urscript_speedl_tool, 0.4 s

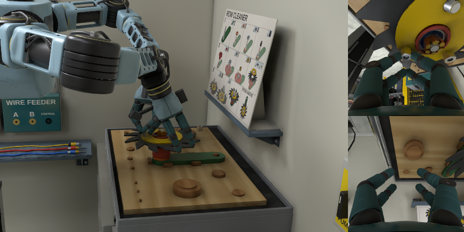R 34 385 1027, 42 91 8, -19 0 98, 42, tips 19 -29 131, 19 29 131, -19 28 131, -19 -29 131. L -76 432 1233, -11 92 -37, 96 0 -30, 13, tips 20 15 130, 19 -14 131, -19 -4 128, -19 6 128. Base. Camera 563, 1 30 95, 100 -4 0

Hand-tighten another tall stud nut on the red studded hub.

speedl(in_tool([0.000, 0.000, 0.000, 0.00, 0.00, 0.00]), a=5) # right
rq_move(161) # right
set_thumb([0.000, 0.000, 0.000]) # right
set_index([0.000, 0.000, 0.000]) # right
set_middle([0.000, 0.000, 0.000]) # right
set_ring([0.000, 0.000, 0.000]) # right
speedl(in_tool([-0.002, -0.001, -0.001, 0.08, 0.00, 0.19]), a=5) # left
rq_move(255) # left
set_thumb([0.000, 0.000, 0.000]) # left
set_index([0.000, 0.000, 0.000]) # left
set_middle([0.000, 0.000, 0.000]) # left
set_ring([0.000, 0.000, 0.000]) # left
set_base([0.000, 0.000, 0.000])
